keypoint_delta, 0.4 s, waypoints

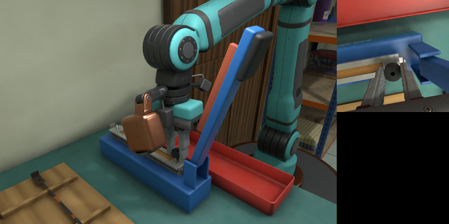R 19 327 479, 6 100 -6, 77 -9 -63, 24. Camera 442, 0 43 90, 100 0 0

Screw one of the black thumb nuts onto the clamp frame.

R499505501505500495497501503
